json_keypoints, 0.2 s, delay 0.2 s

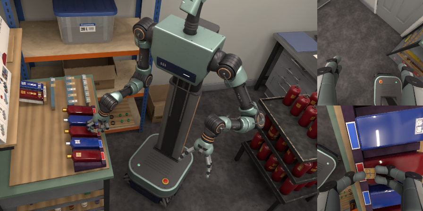R 442 -270 56, 24 -21 -95, 64 -70 32, 17, tips 0 -17 129, 12 17 130, -12 17 130. L 421 311 212, 43 0 -90, 0 -100 0, 126, tips 0 75 145, 12 -74 147, -12 -74 147. Base. Camera 1209 422 1331, -65 -29 -71, -52 85 13
{"right": {"points": [413.7, -244.1, 169.8, 430.2, -256.7, 50.2, 453.8, -282.8, 61.9], "thumb": [0.0, -17.3, 128.9], "index": [11.5, 17.1, 130.4], "middle": [-11.5, 16.6, 130.4]}, "left": {"points": [369.1, 311.0, 320.1, 421.3, 237.8, 212.2, 420.9, 383.9, 211.7], "thumb": [0.0, 75.1, 145.4], "index": [11.5, -74.1, 146.5], "middle": [-11.5, -74.1, 146.5]}, "base": [0.0, 0.0, 0.000]}

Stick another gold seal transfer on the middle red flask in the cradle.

{"right": {"points": [413.6, -244.1, 173.0, 430.8, -257.6, 53.8, 452.9, -281.9, 64.7], "thumb": [0.0, -15.4, 128.2], "index": [11.5, 16.2, 130.4], "middle": [-11.5, 14.8, 129.8]}, "left": {"points": [369.2, 310.9, 320.1, 421.4, 237.7, 212.2, 421.0, 383.8, 211.7]}, "base": [0.0, -0.1, 0.000]}
